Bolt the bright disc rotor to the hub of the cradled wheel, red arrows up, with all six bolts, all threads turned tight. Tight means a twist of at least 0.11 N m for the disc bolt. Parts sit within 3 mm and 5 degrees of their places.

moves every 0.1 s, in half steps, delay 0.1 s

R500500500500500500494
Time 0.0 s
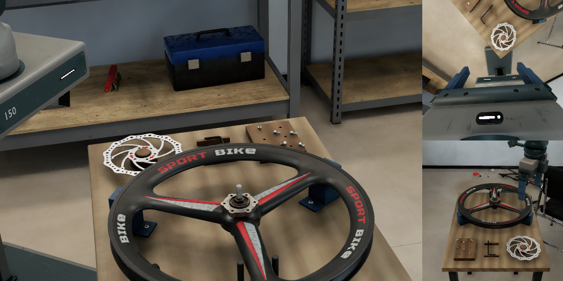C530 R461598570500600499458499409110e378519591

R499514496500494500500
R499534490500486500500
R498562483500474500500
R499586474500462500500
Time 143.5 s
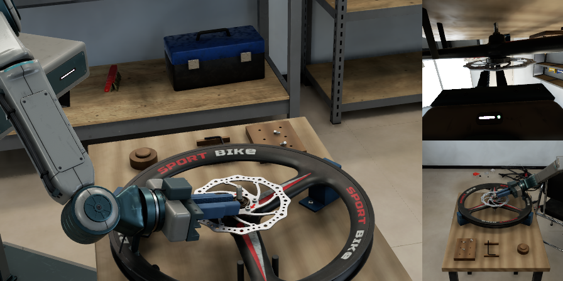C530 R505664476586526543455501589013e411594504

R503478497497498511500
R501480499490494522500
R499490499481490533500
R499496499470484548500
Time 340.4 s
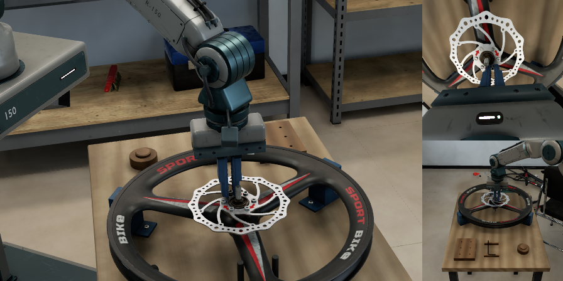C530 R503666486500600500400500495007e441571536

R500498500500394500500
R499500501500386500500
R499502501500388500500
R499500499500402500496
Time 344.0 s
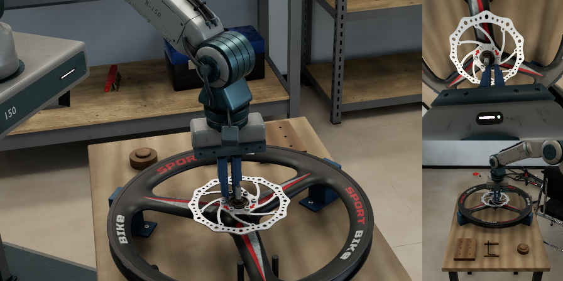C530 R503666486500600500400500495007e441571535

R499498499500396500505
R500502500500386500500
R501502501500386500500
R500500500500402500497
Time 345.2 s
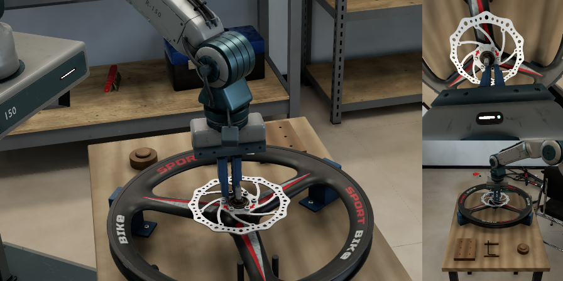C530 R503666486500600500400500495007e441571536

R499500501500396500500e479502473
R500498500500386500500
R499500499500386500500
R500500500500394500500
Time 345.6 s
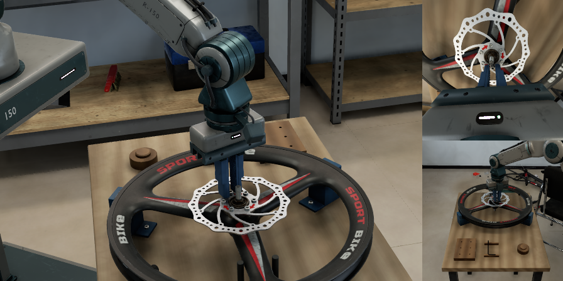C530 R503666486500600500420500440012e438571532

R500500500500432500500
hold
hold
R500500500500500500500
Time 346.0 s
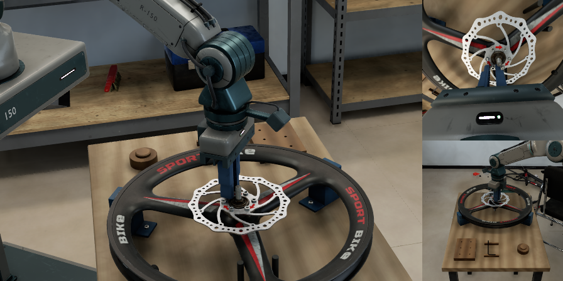C530 R503666486500600500460500408012e436572529

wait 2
R500500500500546500497
R500500500500592500500
R501500501500612500492
R500498500500614500500
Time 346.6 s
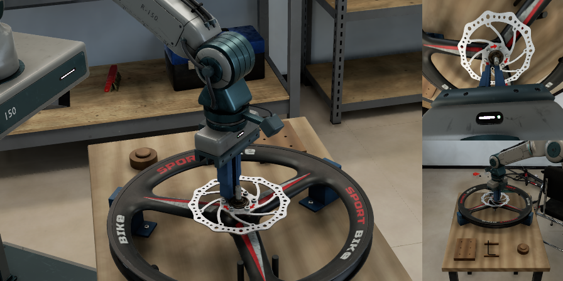C530 R503666486500600500433500426008e437572531

R500498500500614500500
R500498500500598500497
R500498500500522500500
R500498500500438500506
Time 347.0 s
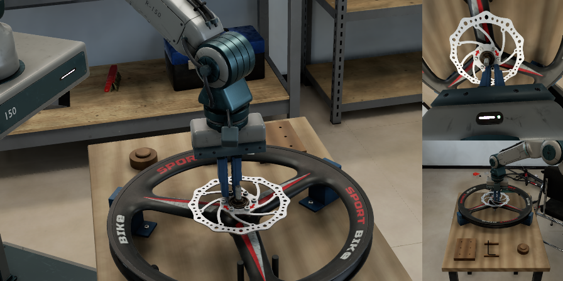C530 R503666486500600500400500495007e441571536

R500500500500394500500
R497502500500386500500
R499500501500388500500
R500498500500402500496e481504476
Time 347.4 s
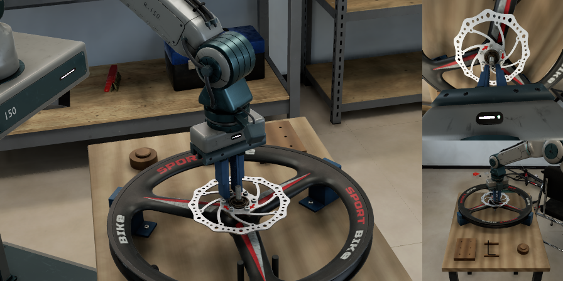C530 R503666486500600500420500439013e438571532

R500500500500478500500
R500502500500562500492
R500500500500604500500
R500500500500612500500
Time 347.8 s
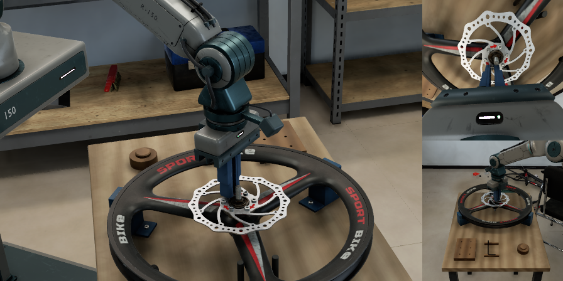C530 R503666486500600500433500426007e437571531

R500500500500614500500
R500500500500600500497
R500500500500522500500
R499500499500438500506
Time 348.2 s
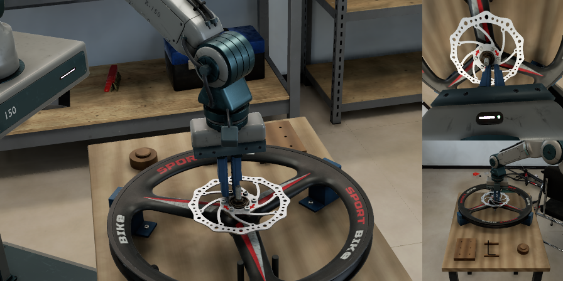C530 R503666486501600500400501495007e441571535

R499500499500396500500
R500500500500388500500
R501500501500386500500
R500500500500400500496
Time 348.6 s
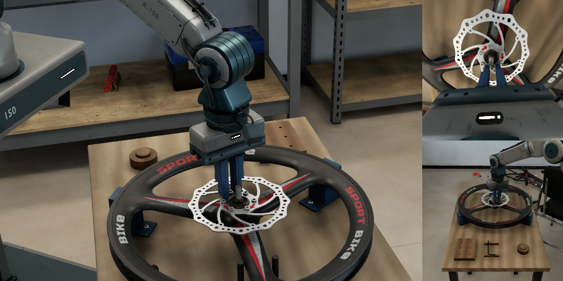C530 R503666486500600500420500440013e438571532

R499500499500478500500
R499500501500562500492
R500500500499604501500e513496518
R500500500499614501500
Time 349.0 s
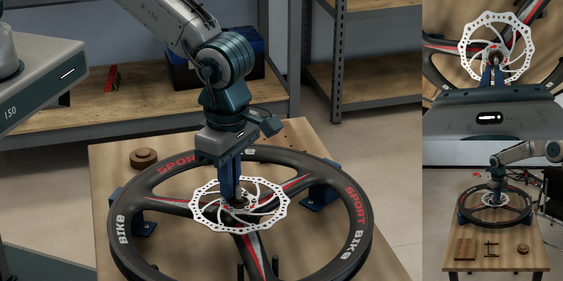C530 R503666486500600500433500426007e437571531

R500500500500614500500
R500498500500598500497
R500498500500522500500
R499498501500440500506
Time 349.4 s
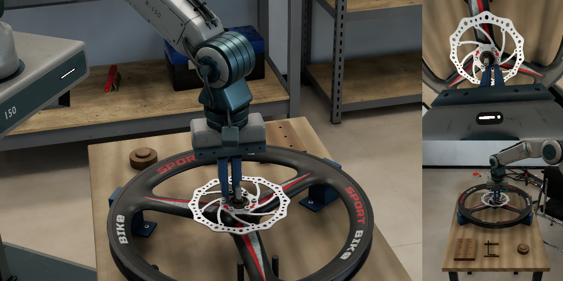C530 R503666486500600500400500495006e441571535

R499500501500396500500
R499500499500386500500
R500500500500386500500
R500500500500402500497
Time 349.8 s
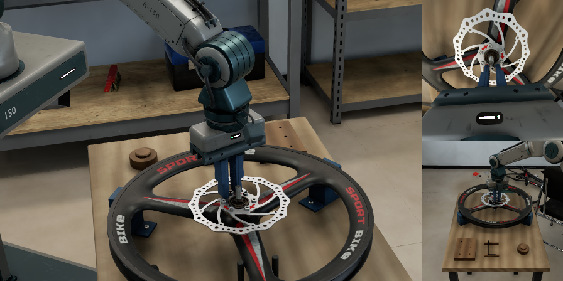C530 R503666486500600500420500440012e438571532

R500500500500478500500
R500500500500560500491
R500498500500604500500
R500498500500614500500
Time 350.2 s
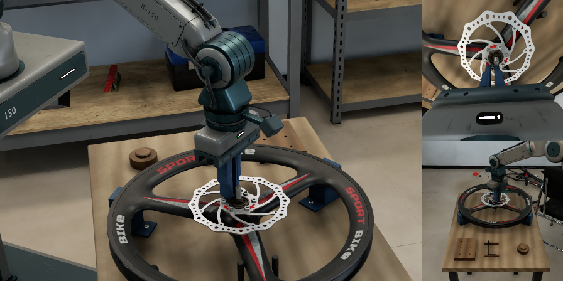C530 R503666486500600500433500425007e437571531

R500498500500614500500e515498519
R500498500500598500497
R500498500500522500500
R499498499499440501506
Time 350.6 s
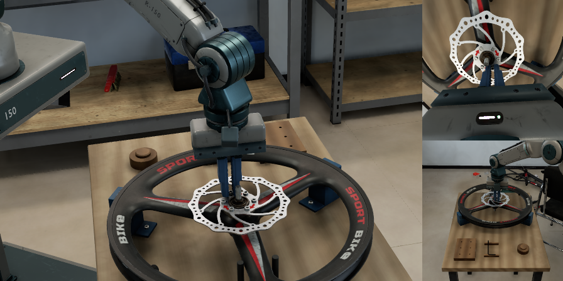C530 R503666486501600500400501495006e441571535

R500498500500396500500
R499502501500386500500
R499502501500386500500
R500500500500402500497
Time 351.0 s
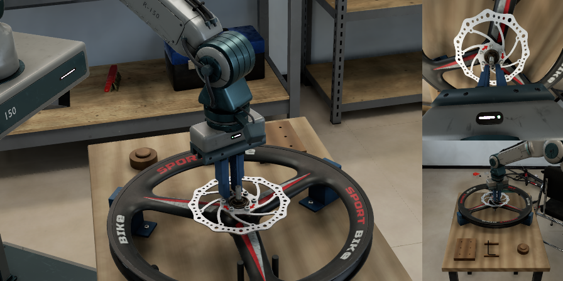C530 R503666486500600500420500440012e438571532

R500498500500478500500
R500500500500560500491
R500500500500604500500
R500500500500614500500
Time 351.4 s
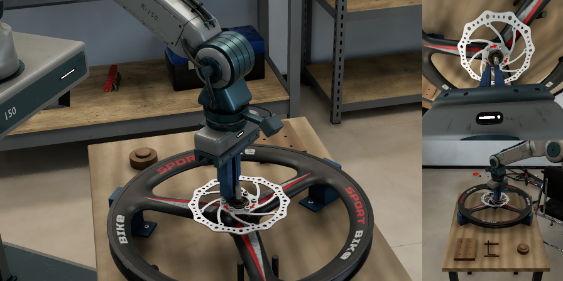C530 R503666486500600500433500425007e437571531

R500500500500614500500
R500500500500598500497e512500513
R500500500500522500500
R500500500500440500506
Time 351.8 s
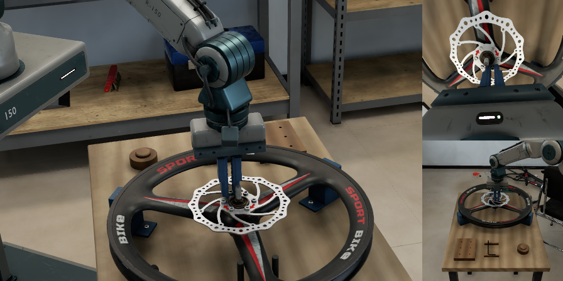C530 R503666486500600500400500495007e441571536

R500500500500396500500
R499500499500386500500
R499500499500386500500
R500498500500394500500
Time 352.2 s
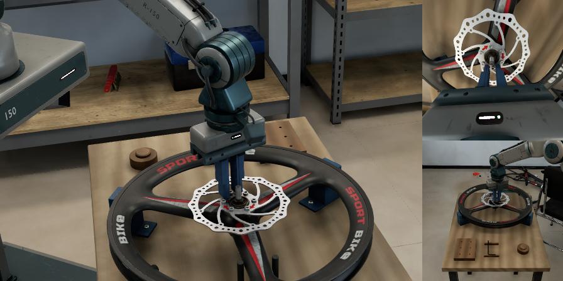C530 R503666486500600500420500440013e438571532

R500498500500432500500
hold
R499500501500496500500
hold
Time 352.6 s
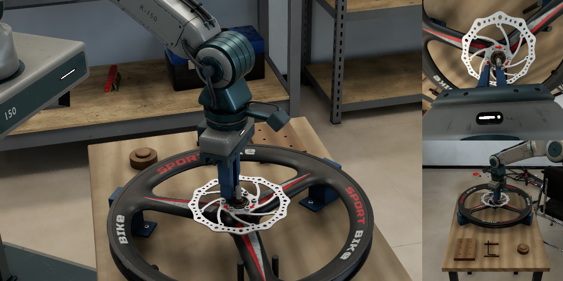C530 R503666486500600500460500408013e436572529

R500500500
R501500499500508500496
R500500500500546500500
R501500501500588500492
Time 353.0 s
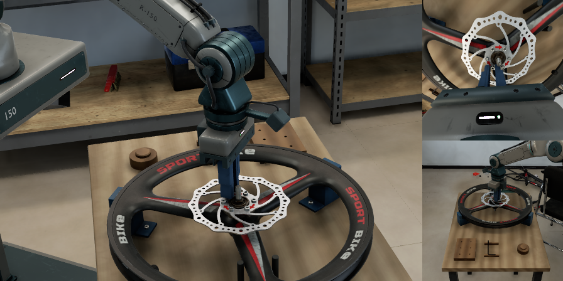C530 R503666486500600500458500409008e436572529

R501500501500610500500
R500500500500614500500
R500500500500614500500
R500500500500598500509
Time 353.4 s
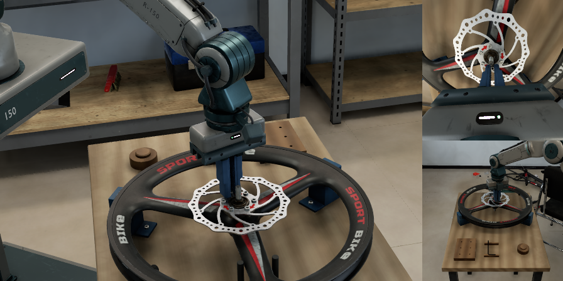C530 R503666486500600500409500459007e439571534

R500500500500522500500
R500500500500438500510
R500500500500394500505e479502473
R497500500500386500500
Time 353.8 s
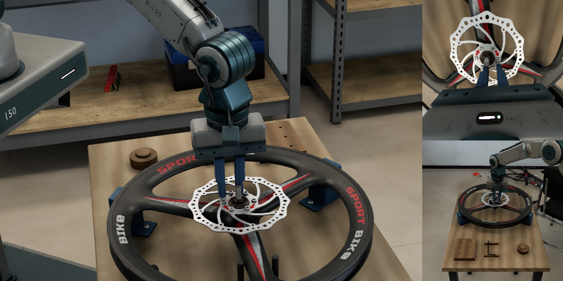C530 R503666486500600500403500477017e440571535

R497500500500386500500
R500500500500402500497
R501500499500478500500
R500500500500562500491
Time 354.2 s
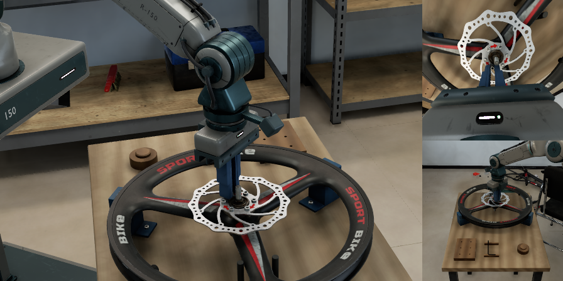C530 R503666486500600500448500415009e436572530

R501498501500606500500
R500498500500614500500
R500498500500614500500
R500498500500598500497
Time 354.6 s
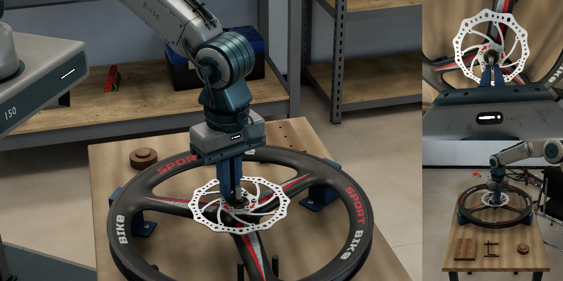C530 R503666486500600500409500459007e439571533

R500498500500522500500
R500498500500438500505
R500498500500394500500
R497500500500386500500
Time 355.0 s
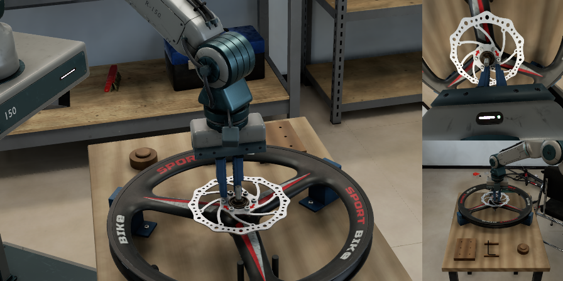C530 R503666486500600500403500477012e440571535

R499502501500386500500
R500500500500402500497
R500500500500478500500e492502491
R501500501500562500492
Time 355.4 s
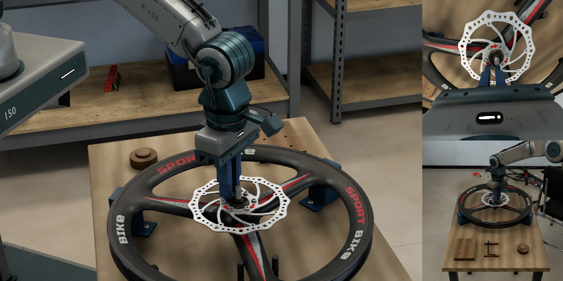C530 R503666486500600500448500415008e437572530

R500500500500606500500
R500500500500614500500
R500500500500614500500
R500500500500598500497
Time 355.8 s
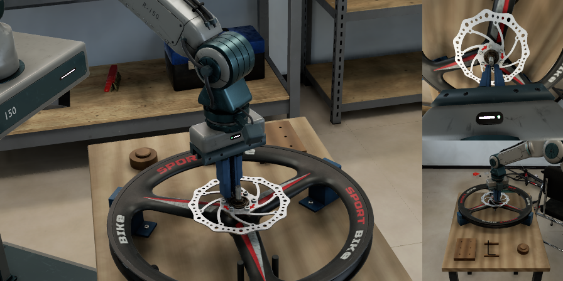C530 R503666486500600500409500459007e439571533

R500500500500522500500
R499500501500438500505
R499500501500394500500
R499500499500386500500
